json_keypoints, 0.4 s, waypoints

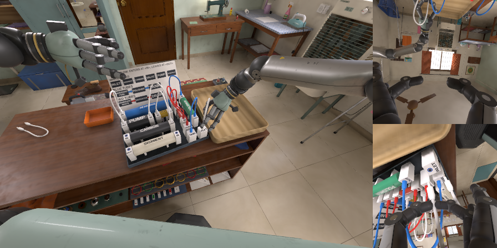R 584 -34 992, -16 60 -78, -99 -13 9, 2, tips 0 -13 130, 23 78 145, 0 7 131, -23 78 145. L 506 228 1313, 48 -86 -18, 87 49 -2, 42, tips 0 31 129, 23 -102 129, 0 -29 131, -23 -98 133. Base. Head 6 50. Camera 131 9 1475, 63 6 -77, 10 -100 0
{"right": {"points": [602.9, -105.6, 1086.3, 594.9, -32.2, 991.2, 573.4, -35.1, 993.2], "thumb": [0.0, -12.5, 129.7], "index": [23.0, 77.6, 145.4], "middle": [0.0, 7.0, 131.0], "ring": [-23.0, 77.7, 145.4]}, "left": {"points": [448.3, 330.9, 1334.6, 532.9, 243.0, 1312.7, 478.6, 212.6, 1313.7], "thumb": [0.0, 31.0, 128.8], "index": [23.0, -102.4, 129.2], "middle": [0.0, -29.0, 130.5], "ring": [-23.0, -98.4, 132.8]}, "base": [0.0, 0.0, 0.000], "head": [0.097, 0.881]}

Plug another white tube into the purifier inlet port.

{"right": {"points": [600.9, -106.4, 1083.1, 593.7, -32.5, 988.3, 573.9, -34.6, 990.3], "thumb": [0.0, -6.5, 126.6], "index": [23.0, 77.1, 144.7], "middle": [0.0, -2.0, 125.9], "ring": [-23.0, 76.9, 145.2]}, "left": {"points": [448.1, 330.8, 1334.7, 532.7, 242.8, 1312.9, 478.4, 212.4, 1313.8], "thumb": [0.0, 31.5, 128.8], "index": [23.0, -102.5, 129.4], "middle": [0.0, -29.5, 130.2], "ring": [-23.0, -101.8, 129.4]}, "base": [0.0, 0.1, 0.000]}
